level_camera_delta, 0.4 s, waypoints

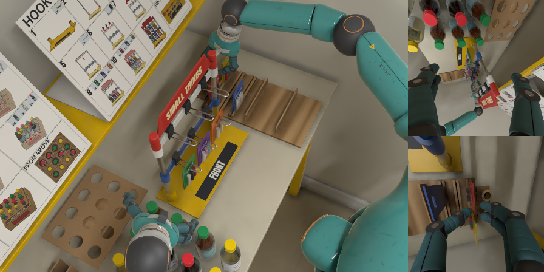R -27 1067 896, -23 97 4, -85 -22 47, 16, tips 0 -17 145, 12 16 147, -12 16 147. L -147 905 376, -6 76 64, -87 -35 34, 126, tips 0 75 145, 12 -74 147, -12 -74 147. Base. Camera 1208, -5 85 53, 100 6 0

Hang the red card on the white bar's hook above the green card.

R498520500501500500501t500500501i500500501m500500501 L500500500 B500500500
